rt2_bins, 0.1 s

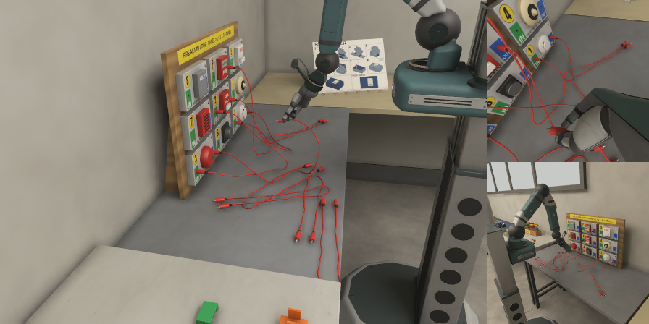R 492 21 978, 47 58 -66, 16 -79 -59, 1, tips 15 35 124, 16 58 125, 7 45 63. Base. Camera 155 1236 1442, 34 -83 -45, -93 -36 -4

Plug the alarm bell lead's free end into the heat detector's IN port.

0 137 112 131 128 128 119 255 128 128 128 128 128 128 128 128 128 128 128 128
